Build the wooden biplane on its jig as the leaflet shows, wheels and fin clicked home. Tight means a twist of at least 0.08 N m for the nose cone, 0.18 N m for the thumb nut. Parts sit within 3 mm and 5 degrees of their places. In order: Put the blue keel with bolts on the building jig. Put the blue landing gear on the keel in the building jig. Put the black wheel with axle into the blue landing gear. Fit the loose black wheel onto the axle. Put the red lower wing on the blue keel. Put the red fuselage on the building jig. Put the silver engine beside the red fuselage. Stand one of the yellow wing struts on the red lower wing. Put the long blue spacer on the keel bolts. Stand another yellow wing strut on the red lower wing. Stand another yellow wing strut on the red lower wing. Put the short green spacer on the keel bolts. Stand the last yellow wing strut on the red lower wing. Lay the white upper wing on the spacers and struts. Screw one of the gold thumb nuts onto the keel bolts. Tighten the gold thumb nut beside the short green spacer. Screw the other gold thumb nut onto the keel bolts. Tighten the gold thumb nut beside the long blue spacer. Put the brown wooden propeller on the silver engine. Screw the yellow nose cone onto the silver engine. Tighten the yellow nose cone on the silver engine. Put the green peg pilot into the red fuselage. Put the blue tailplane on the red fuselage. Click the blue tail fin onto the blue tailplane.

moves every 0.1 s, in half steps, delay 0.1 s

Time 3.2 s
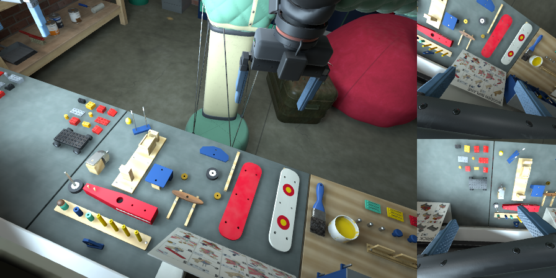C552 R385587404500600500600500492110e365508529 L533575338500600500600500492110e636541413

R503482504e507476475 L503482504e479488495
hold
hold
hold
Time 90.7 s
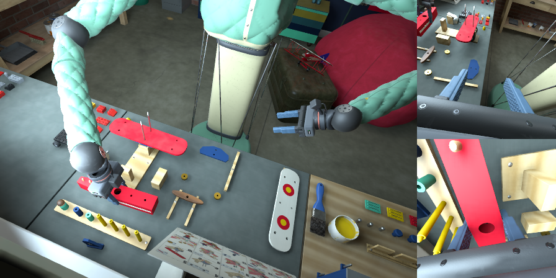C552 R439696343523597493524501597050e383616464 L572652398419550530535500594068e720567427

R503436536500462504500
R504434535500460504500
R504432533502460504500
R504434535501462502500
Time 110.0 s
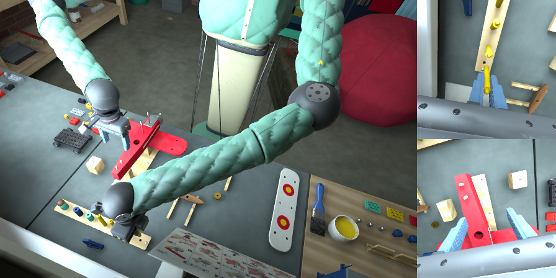C552 R431671376498600493406500535073e364597486 L460687313500600500534500594011e570590359

R448504407504500500500 L525426587e544462485
R449516409 L526438595e536468488
R448528411502500499500 L525450603e534476492
R450542415502500499500 L526464611
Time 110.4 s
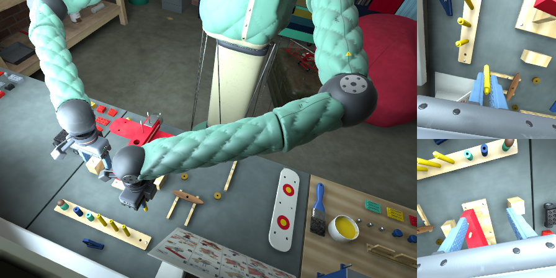C552 R421673359498600496406500535073e369598475 L464674328500600499535501594011e583580355

R454554420502500499500e550522426 L530476614
R458562423502500499500 L531488615
R460564428503500501500 L530496614
R464562437503500501500 L530498614
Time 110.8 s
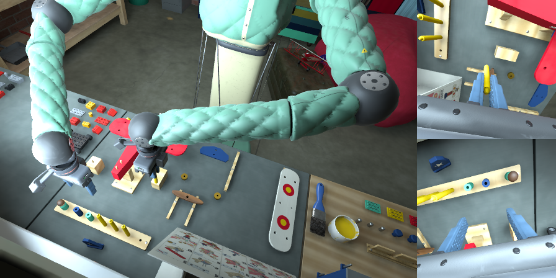C552 R410685340500600499406501535073e377601463 L470669353500600500535500594011e591577353

R471552449 L531498615
R481536467 L531498617
R494516485 L530498618e501512502
L529498612e496512502
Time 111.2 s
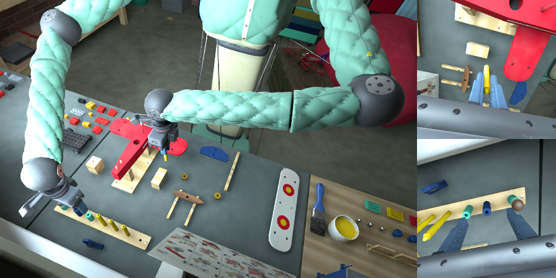C552 R404695330500600500406500535073e385606453 L476669376500600500535500594011e595578354

L530498614e495516502
R502496504500500500500 L528498604e493520503
R503496501 L522498586e490514502
L516498556e492510501
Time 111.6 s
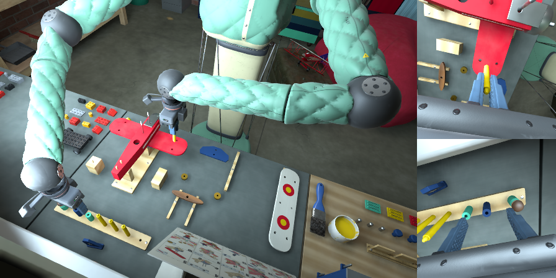C552 R404695330500600500406500535073e386606452 L481669395500600500535500594011e595580354

L509498526e496510502
hold
L503498501
hold
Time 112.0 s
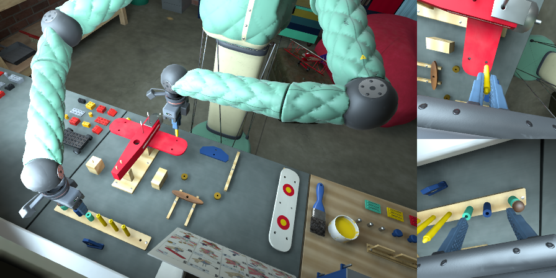C552 R404695330500600500406500535073e386606452 L483669402500600500534500594011e594581354

hold
hold
L501498502
hold
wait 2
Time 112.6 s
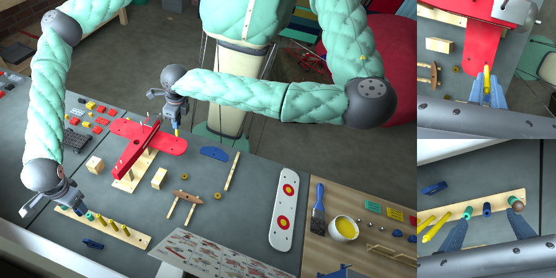C552 R404695330500600500406500535073e386606452 L482669402500600500535500594011e594581354

R503496501500500500463 L503514501
L504528500
L504532500
L503520501
L503514503
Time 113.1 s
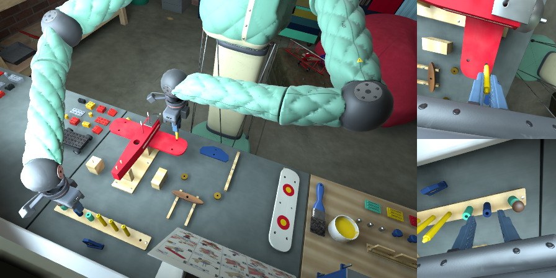C552 R404695330500600500406500535036e386606452 L483674402500600500535500594011e594584355

L503508503
L501504502
R501500502 L501502502
R501522502
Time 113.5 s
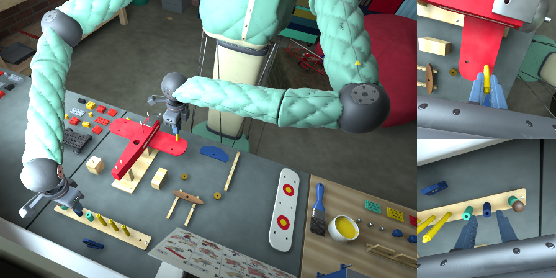C552 R404695330500600500406500535036e386606452 L482676402500600500535500594011e593585355

R501546502 L504500498
R503552503
R503542503 L504498500
R503520501
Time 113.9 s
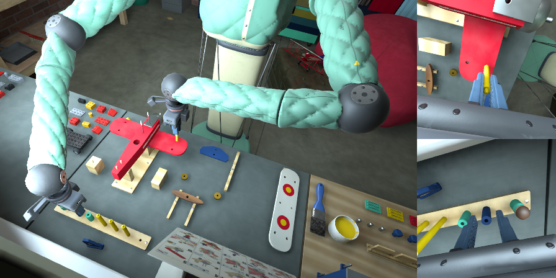C552 R404703330501600500406500535036e388610451 L483677402500600500535500594011e594586355

L502498506
hold
L501498502
hold
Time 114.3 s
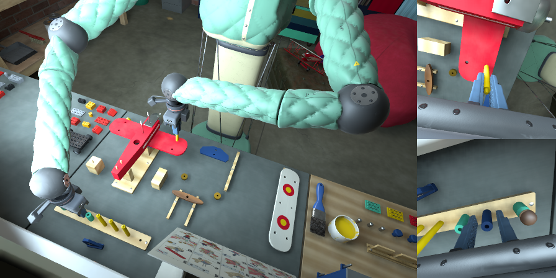C552 R404706330500600500406500535036e389611451 L483677403500600500535500594011e593586355

hold
hold
L503500501
L503504501
hold
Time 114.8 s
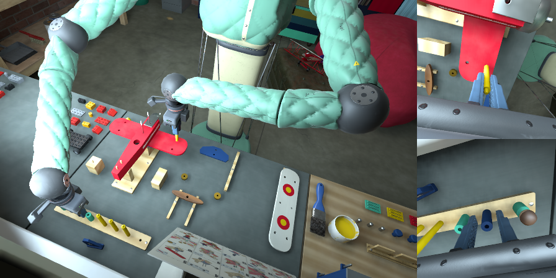C552 R404706330500600500406500535036e390611451 L482677402500600500535500594011e593586355

hold
hold
R501496502501500502464 L503498503501500502517
hold
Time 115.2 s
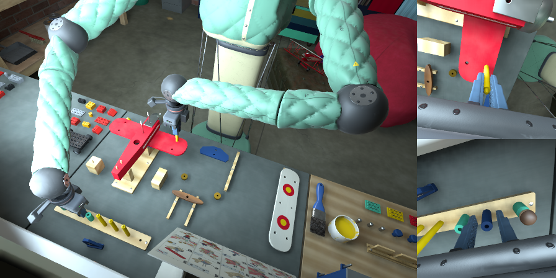C552 R404706330500600500406500535036e390611451 L482678402500600500535500594011e593586355

hold
hold
hold
hold
R503478503e511492484 L503482501
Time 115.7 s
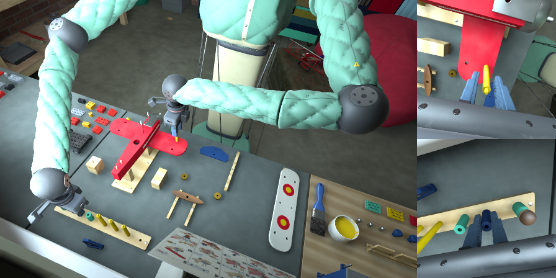C552 R404706330500600500406500535017e390611451 L483678402500600501535499594028e594586355

R504448505e498480490 L503458501
R512422517e484472503 L505432507
R528414540e470474522 L509418520
R541412559e464474533 L517426543
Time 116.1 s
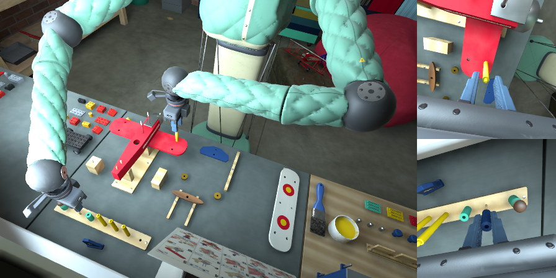C552 R405696332499600500406499535017e386607453 L483669403499600501534500594028e594582354

R546412570e462474538 L526448569
R548416571501500497500 L533476586
R548420571 L535500590e482514504
R547420569 L533518581e481526506
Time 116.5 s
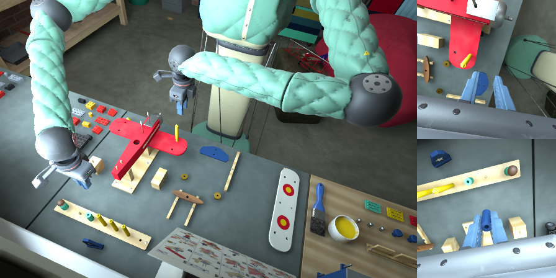C552 R414679346500600499406500535017e376600463 L488660417499600500534500594028e594578354

R548420571 L525524563
R549426572 L517520539
R554432579 L508508518
R558444584
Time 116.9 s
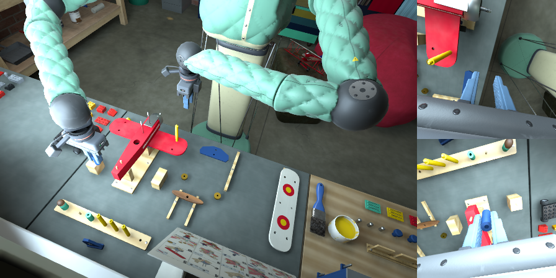C552 R423664360500600499406500535017e369595473 L492665428500600501534500594028e591583355

R561458589 L503498501
R562474593e487496530
R563486595e489500529 L503498501
R565494598e490504528
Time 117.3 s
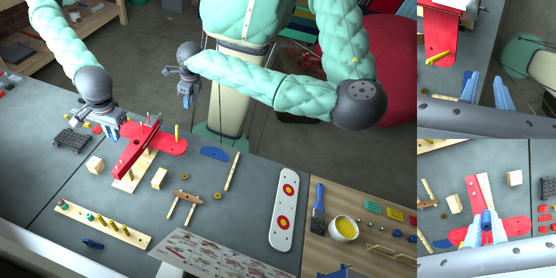C552 R435656378500600499406500535017e364592481 L492665428500600501535499594028e591584355

R564498597
R560498587
R552498573
R535498550
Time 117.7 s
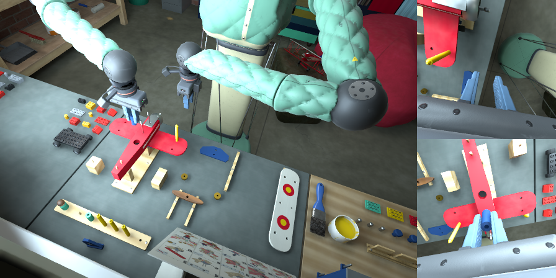C552 R447656396500600500406500535017e362593488 L492665428500600501535499594028e591584355

R517498525
hold
hold
hold
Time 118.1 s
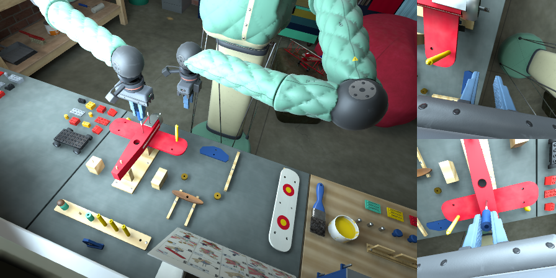C552 R450656401500600500406500535017e361594490 L492665428500600501535499594028e591584355

R503502501
R503508503
R503510503
R503508501
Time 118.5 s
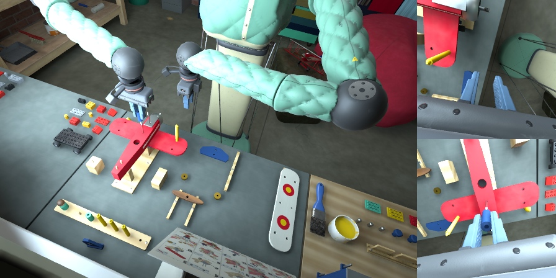C552 R450658401500600500406500535017e361594490 L492665428500600501535499594028e591584355

R503508501
R503508501
hold
hold
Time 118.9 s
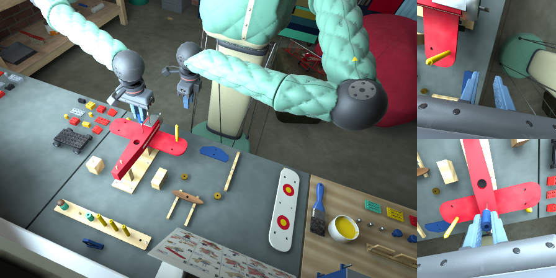C552 R450660401500600500406500535017e362595490 L492665428500600501535499594028e591584355

hold
R503518501
R503540501
R503554503
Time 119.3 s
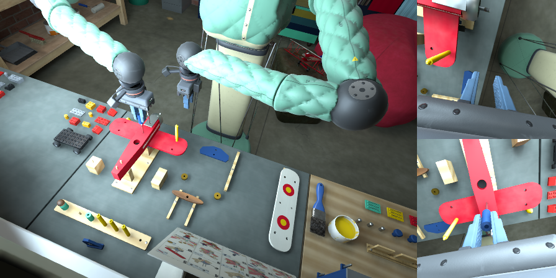C552 R450663401500600500406500535017e362596490 L492665428500600501535500594028e591584355

R503552501
R503544501
R503534501
R504522500
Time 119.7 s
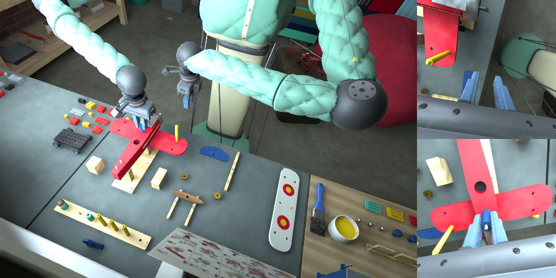C552 R450672401500600500406500535017e363601491 L492665428500600501534499594028e591584355

R503516503
hold
hold
R503498501
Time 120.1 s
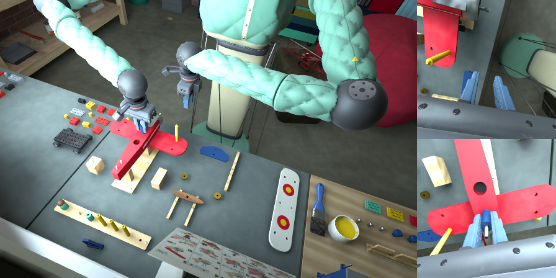C552 R450676401500600500406500535017e364602491 L492665428500600501535499594028e591584355

hold
R503498501500500500513
hold
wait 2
R503492501
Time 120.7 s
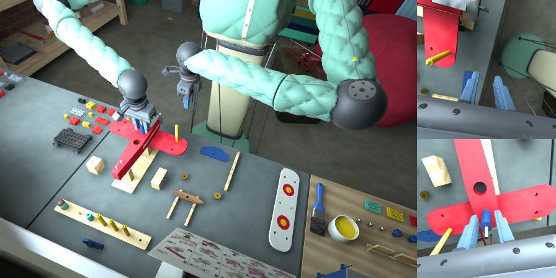C552 R450676401501600500406500535030e364602491 L492665428500600501535499594028e591584355

R503464501
R500434496
R493426464e500468470
R484438428
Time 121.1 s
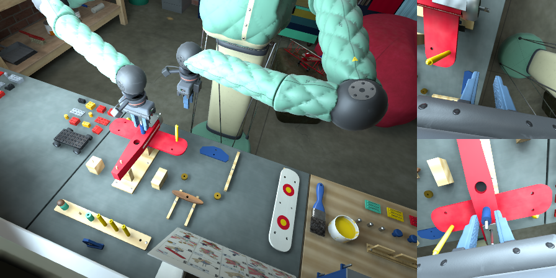C552 R450670401501600500406501535030e363600491 L492665428500600501535499594028e591584355

R477460401
R473484394
R472496390
R469496389
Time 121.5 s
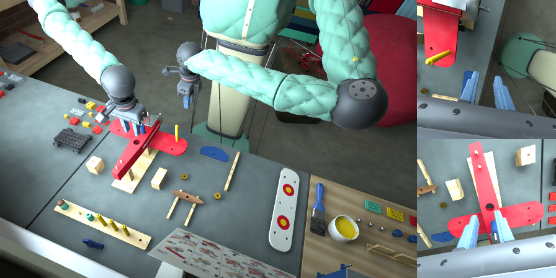C552 R445662383501600501406501535030e366596480 L492665428500600501535499594028e591583355

R469498389
R472500390
R472508390e544502422
R473520394e548504425
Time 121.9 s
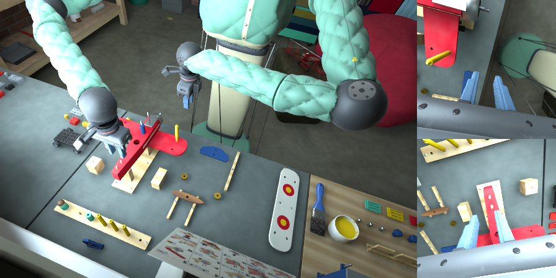C552 R438662360501600501406501535030e372596467 L492665428500600501534499594028e591583355

R471534395
R475546402
R475558408
R478564416
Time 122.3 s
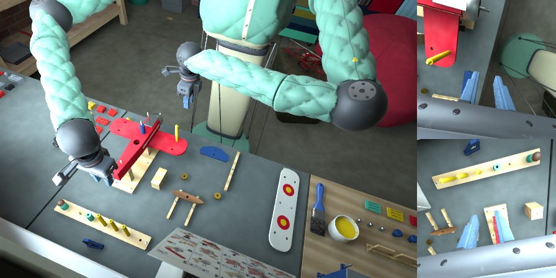C552 R432669338501600501406501535030e381598453 L492665428500600501534499594028e591583355

R482558429497500503500
R488546447
R494526470
hold
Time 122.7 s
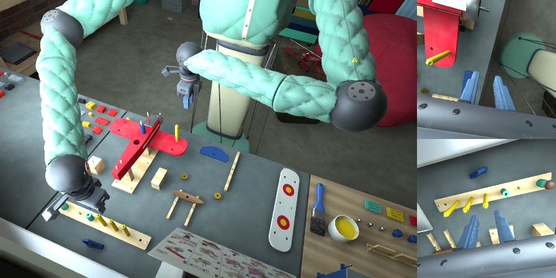C552 R428680324500600501406500535030e392602443 L492665428500600501534499594028e590583355

hold
hold
R503520501
R502542499
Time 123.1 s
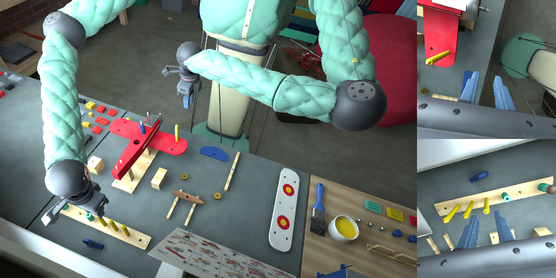C552 R427682322500600500406500535030e393603442 L492665428500600501535500594028e590583355

R503556501e533526481
R501554502
R501540502
R503528503
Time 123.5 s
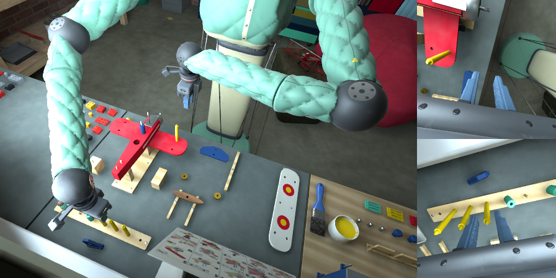C552 R427693321500600500406500535030e396607441 L492665428500600501534499594028e590583355

R503512503
hold
hold
hold
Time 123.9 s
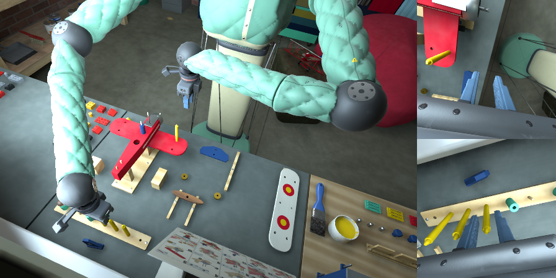C552 R427697322500600500406500535030e397609441 L492665428500600501535499594028e590583355

R503496501500500500470 L503498501500500500503
hold
hold
hold
hold
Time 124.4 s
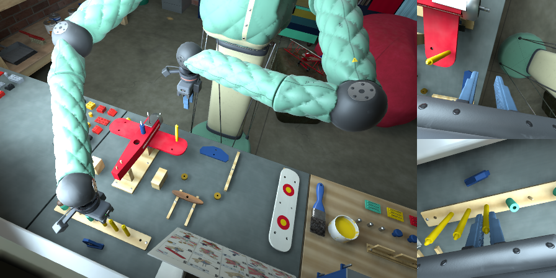C552 R427697322500600500406500535011e397609441 L492665428500600501535499594031e590583355

hold
R501478502
R502448504
R501424522
R503418553
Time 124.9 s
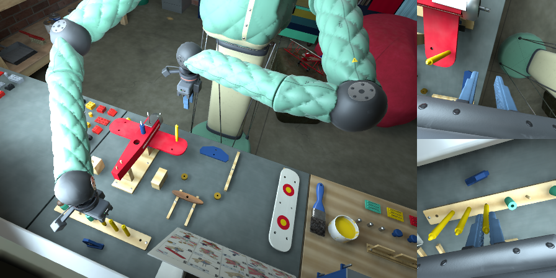C552 R427693322500600500406500535011e395607442 L492665428500600501535499594031e590583355

R499420579e445470544
R500418590
R499422592
R502428591
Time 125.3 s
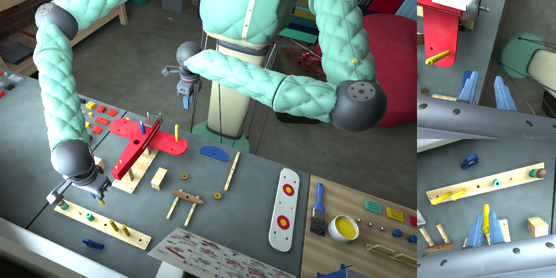C552 R427677335499600499406500535011e382600453 L492665428500600501535499594031e590584355

R502434595
R502442600
R499456607 L497490488
R499468614 L488476464
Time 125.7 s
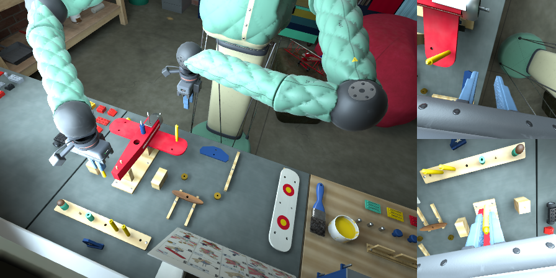C552 R427664354500600499406500535011e371595467 L492665428500600501535499594031e591583355

R501482617e463488575 L478468435
R501492617e466486576 L471476412
R500496616 L465486400
R500498616 L463494396
